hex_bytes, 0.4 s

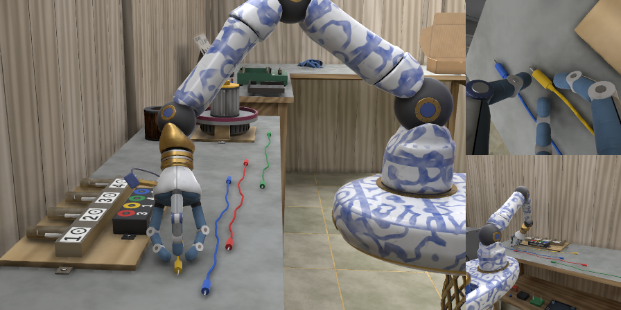R -93 414 907, 5 79 -61, -6 61 79, 31, tips 0 -25 146, 20 11 147, -19 11 147. Base. Camera 441, 0 26 97, 100 0 0

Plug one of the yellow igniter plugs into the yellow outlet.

802875894800800800D6880081F8037DA7F47FA8207EA807800800800
